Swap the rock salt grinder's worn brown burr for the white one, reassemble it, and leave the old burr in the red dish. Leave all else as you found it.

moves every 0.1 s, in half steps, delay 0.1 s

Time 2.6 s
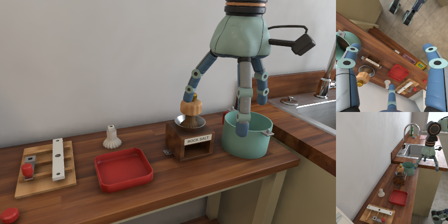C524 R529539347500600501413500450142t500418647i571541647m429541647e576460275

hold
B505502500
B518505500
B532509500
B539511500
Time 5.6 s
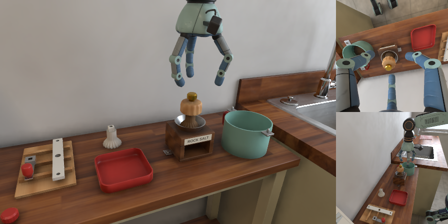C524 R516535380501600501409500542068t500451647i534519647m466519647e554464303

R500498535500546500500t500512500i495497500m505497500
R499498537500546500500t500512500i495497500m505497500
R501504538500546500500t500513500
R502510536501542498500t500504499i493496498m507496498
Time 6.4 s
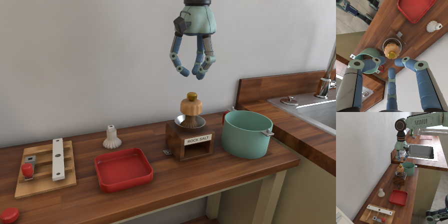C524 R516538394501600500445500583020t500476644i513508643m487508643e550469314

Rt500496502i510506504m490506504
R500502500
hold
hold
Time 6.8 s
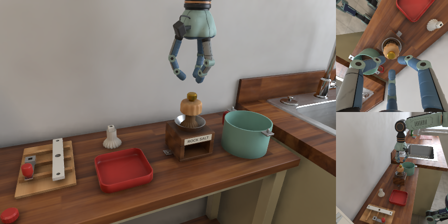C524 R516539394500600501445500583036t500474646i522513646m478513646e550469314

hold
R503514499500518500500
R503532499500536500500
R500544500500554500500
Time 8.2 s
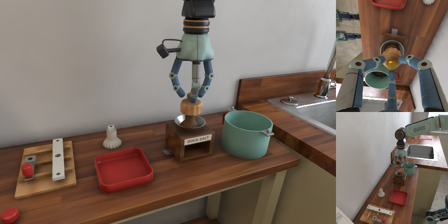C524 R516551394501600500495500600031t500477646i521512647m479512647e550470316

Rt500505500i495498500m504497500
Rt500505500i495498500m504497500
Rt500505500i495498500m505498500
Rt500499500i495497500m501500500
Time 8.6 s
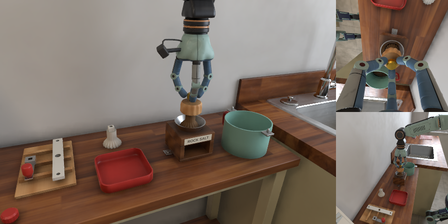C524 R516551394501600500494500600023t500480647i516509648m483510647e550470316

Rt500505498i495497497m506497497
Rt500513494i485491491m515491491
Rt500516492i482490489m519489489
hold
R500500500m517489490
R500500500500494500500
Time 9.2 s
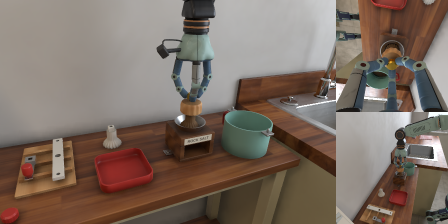C524 R516552394501600500494500600019t500482646i515509646m484509646e550470316

R500500500500486500500
R500500500500478500500
R500500500500474500500
R500500500500474500500
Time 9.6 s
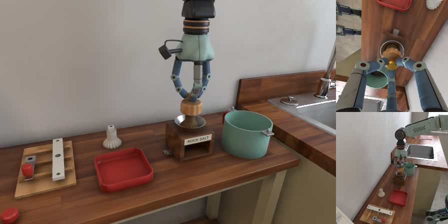C524 R516552394501600500479500598019t500482646i513510646m483508646e550470316

R500498500500472500500t500515493i484487489m520491489
R502498501500470500500t500517492i482485487m524490487
R502500501500468500500t500519490i481483485m527490484
R502500501500462500500i481481485m528491484
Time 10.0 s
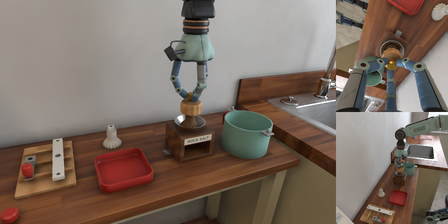C524 R516552393501600501455500589019t500482646i511512645m481505646e550469315

R502498501500456500500t500520489i482480485m528492484
R502498501499448502500i483478485m529494484
R500498500499438502500m528496485
R498498499500426500500i485474485m528499486
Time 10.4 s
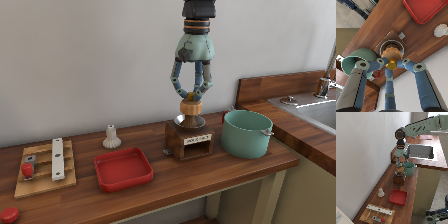C524 R517552394500600500422500563019t500483646i510515645m483501645e550469315

R498498499500408500500i486472484m528501486
R498498499500394500500t499520490i487470484m529502486
R498498499499392502500
R498498496499392502500t499519490i481474483m525498487
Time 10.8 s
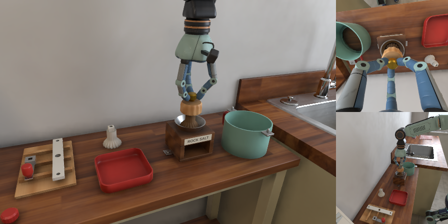C524 R516552395500600501401500490019t500483646i519509647m489508645e550469316

R500500493500392500500t499520489i477477482m522495487
R501500491500392500500i475479482m519494488
R502498492500392500500
R504500493499394502500
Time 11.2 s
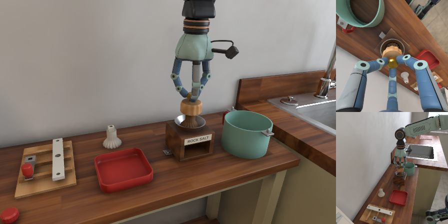C524 R516551394499600501439500421019t500482646i519508647m489508645e550469315

R506500494499392502500
R507498497500392500500
R507498497500390500500
R505500499500416500500
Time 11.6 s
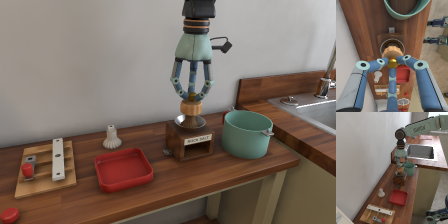C524 R516551393499600500507500400019t500483646i519509647m489508645e550469316

R506500501500460500500
Rm519493489
hold
hold
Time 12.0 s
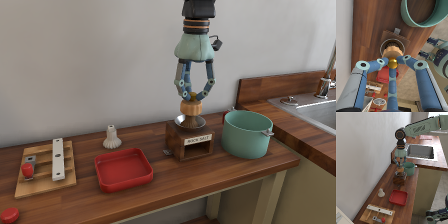C524 R516551393499600500525500403019t500483646i519509647m489508645e550470316

R502500501500500500500
Ri475479481m518494489
hold
hold
R500500500500500500500t501519490i474479481m517494491
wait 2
Rt501520490i473480481m516494491
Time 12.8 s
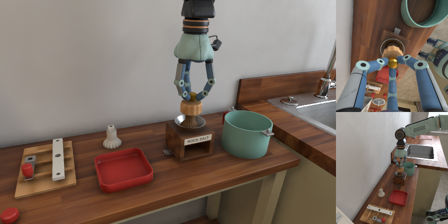C524 R516551393499600500525500403019t500483646i519509647m489508645e550470316

R502500501t501514493i480485488m511496494
R505500503500504500500t500504498i494495497m503499498
R508500502500506500500t500499500i501500500m499501500
Rt500497500i503501500m498502500
R504500500500506500500t500495500i505502500m496503500
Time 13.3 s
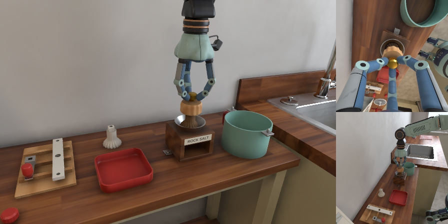C524 R516551394499600500523500403024t500480646i520510647m485509646e550469316

R503500499500516500500t500494500i505503500m493504500
R500500500500534500500i501502500m492504500
R500500500500570500500t500498500m495502500
R500500500500600500500
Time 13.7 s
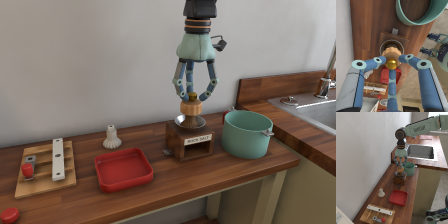C524 R516551394499600500502500400035t500475646i524513647m479513646e550469315

R500500500501614498500
R500500500501618498500
R500500500500618500500
R500500500500618500500
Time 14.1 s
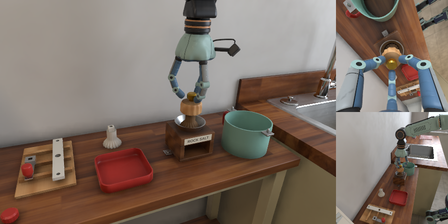C524 R517551394499600501426500433035t500475646i523513647m478513646e550469315

R500500500501620498500
R500500500501620498500
R500500500500618500500
R500500500500618500500
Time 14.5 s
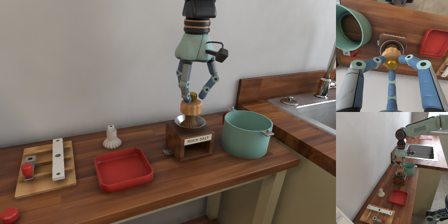C524 R516551394500600501404500527035t500475646i523513647m478513646e550469315

R502500501500620500500
R500500500500616500500
R500500500500618500500
R500500500500618500500
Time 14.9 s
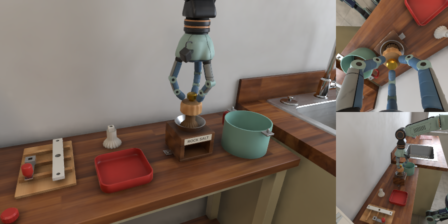C524 R517551394501600501462500593035t500475646i523513647m478513646e550469315

R502500501498616499500
R500500500499620497500
R500500500501618498500
R500500500501618498500
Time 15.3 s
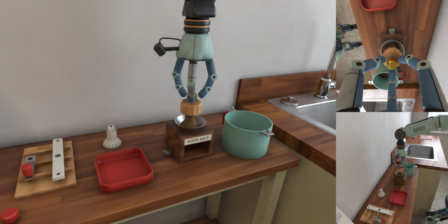C524 R517551394501600499537500593035t500475646i523513647m478513646e550470316

R500500500500620500500
R500500500500618500500
R500500500501616498500
R500500500501618498500
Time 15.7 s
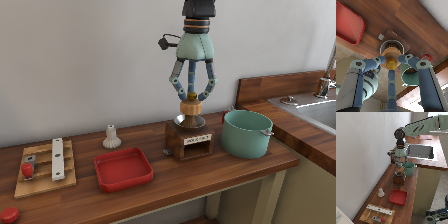C524 R517551394500600499596500528035t500475646i523513647m478513646e550470316

R500500500501618498500
R500500500501618498500
R500500500500618500500
R500500500500608500500
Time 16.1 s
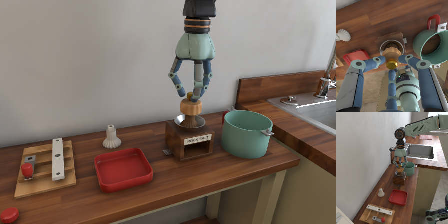C524 R517551394500600499582500442035t500475646i523513647m478513646e550470316

R500500500501562498500
R500500500501520498500
hold
hold
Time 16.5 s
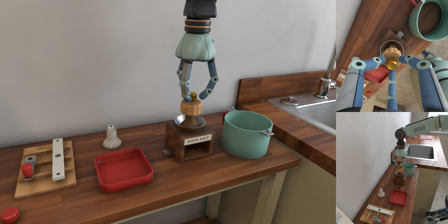C524 R517551394500600500553500415035t500475646i523513647m478513646e550470316

Rt500504500i495497499m503498500
hold
Rt500504501i495498500m503498501
Rt500504500i496498500m503498500
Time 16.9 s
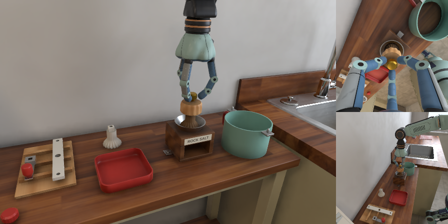C524 R517551394500600500553500415027t500479647i518510647m481511646e550470316

Rt500505500i496498500m504498500
Rt500506500i495497500m504498500
Rt500501500i499500500m504498500
Rt500504498i495497497m504497498
Rt500509495i488493493m510494494
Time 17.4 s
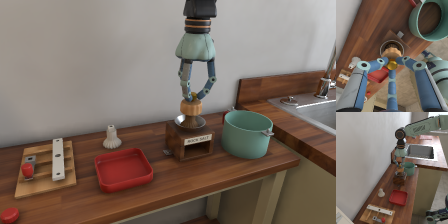C524 R517551394500600500553500416021t500481647i516509647m483510647e550470316

Rt500514493i483490490m515491491
R500500500500494500500m515491491
R500500500499466502500
R500498500499434502500
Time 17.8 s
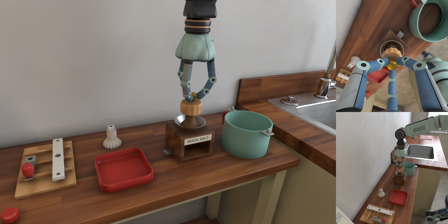C524 R517551394499600499563500422020t500483646i515509646m484509646e550470316

R500498500500408500500m515492492
R500498500500390500500t500511495i487491493m513494494
R501498498499384502500t500512494i486490492m515493492
R501498498499384502500m516493492
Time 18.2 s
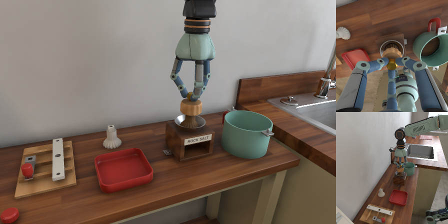C524 R517551394500600499599500490020t500482646i515509646m483509646e550470316

R501498498499384502500t500513494
R501498498500380500500
R500498500500382500500
R502498501499384502500
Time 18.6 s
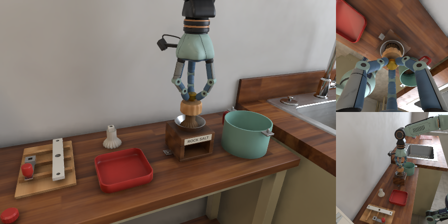C524 R517551394501600500571500571020t500482646i515509646m484509646e549470316

R503498499499382502500
R503498499499382502500
R502498501500382500500
R502498501500384500500
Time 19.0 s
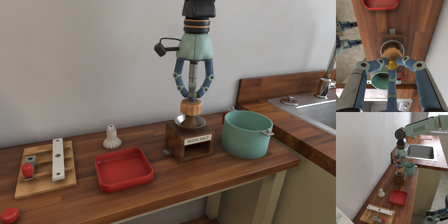C524 R517551394501600500478500598020t500482646i515509646m484509646e550470316

R502498501499384502500
R502498501499382502500
R502498501500384500500
R500498500500384500500
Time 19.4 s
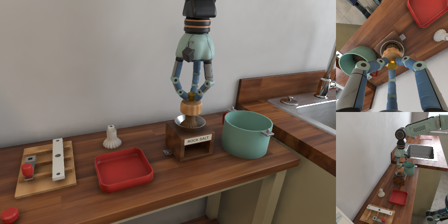C524 R517551394500600501416500554020t500483646i516509646m484510646e550469315

R500498500500380500500i484490491m514492492
R502498501499382502500
R499498502499380502500
R499498502502382501500
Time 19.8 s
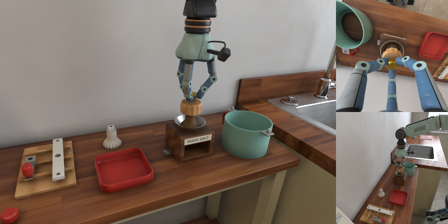C524 R517551394500600500410500457020t500483646i515509646m484509646e550469315

R500498500502382501500
R500498500499384502500
R499498502499384502500
R500498500500388500500
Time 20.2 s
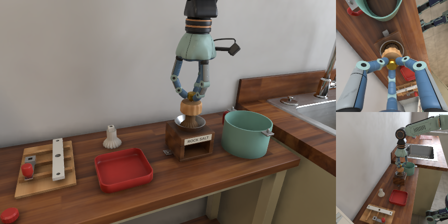C524 R517551394499600500467500406020t500483646i515509646m484509646e550469315

R500496500500402500500
R500496500500424500500
R500496500500460500500
R498496499500488500500
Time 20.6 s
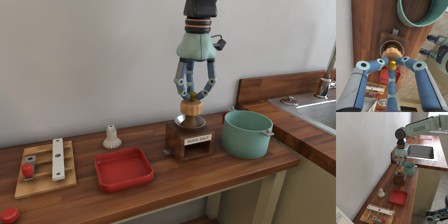C524 R517551394500600500522500402020t500483646i515509646m484509646e550470316

hold
hold
Rt500509496i489492494m511494495
R500496500499504502500t500503499i497498499m503498499
R500496500500514500500t500499500i501501500m499501500
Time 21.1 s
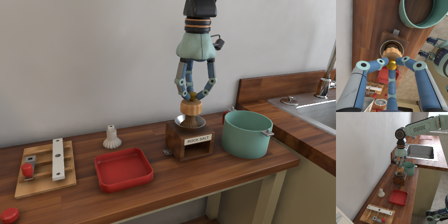C524 R517551394500600500522500402020t500482646i515509647m484509646e550470316

R500496500500530500500t500497500i503502500m497502500
R499498497500564500500t500496499i503502499m496502499
R501500498500600500500
R500502500501616498500t500497500i502501500m499500500
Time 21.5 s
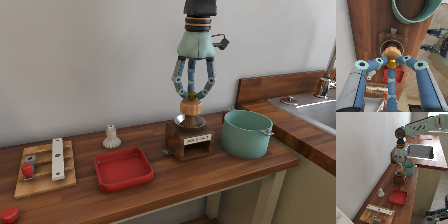C524 R517550394499600500474500403028t500478646i519511646m480512646e550469315

R500500500501618498500
R500500500501618498500
R500500500500616500500
R500502500500618500500i501500500
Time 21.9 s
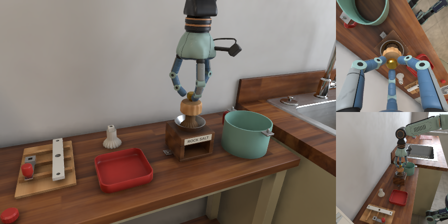C524 R517551394500600501414500450030t500477646i520512647m480511646e550469315

R500500500501618498500m499500500
R500500500501618498500
R499500502500616500500
R499502502500618500500
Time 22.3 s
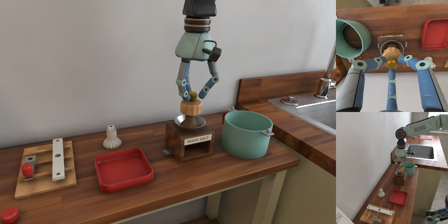C524 R517551394501600501406500535031t500477646i521512647m479511646e550469315

R500502500500620500500
R500500500500616500500
R500500500500618500500
R500500500501616498500
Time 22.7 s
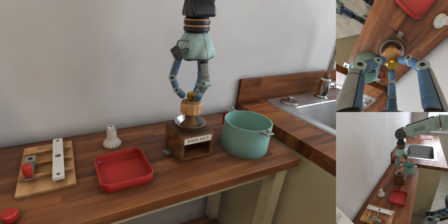C524 R517551394501600500481500598031t500477646i521512647m479511646e550469316

R500500500499618497500
R500500500500620500500
R500502500500616500500
R501500498500618500500
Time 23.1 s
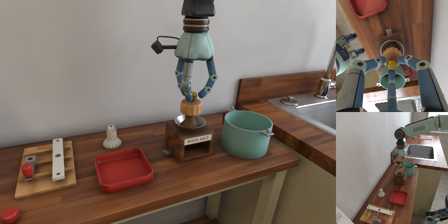C524 R517551394501600500555500583031t500477646i521512647m479511646e550470316

R500500500501620498500
R500500500501618498500
R498502499501616498500
R500500500501616498500
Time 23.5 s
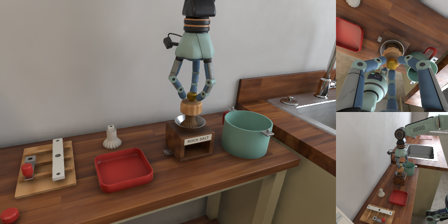C524 R517551394500600499600500497031t500477646i521512647m479511646e550470316

R500500500500618500500
R500500500500616500500
R501500498501608498500
R498500499501566498500
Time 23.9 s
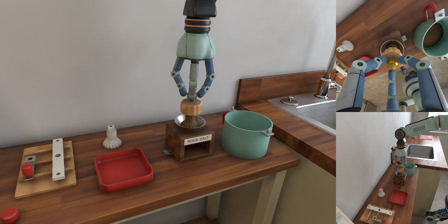C524 R517551394499600499562500422031t500477646i521512647m479511646e550470316

R498500499500524500500
hold
hold
Rt500505500i496498500m504499500
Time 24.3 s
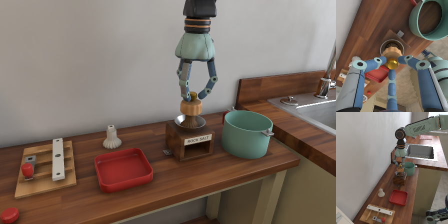C524 R516551393499600499553500415031t500477646i521512647m479511646e550469316

hold
Rt500505500i496498500m504498500
Rt500501500i499500500m503498500
Rt500499500m503498501
Rm504498501
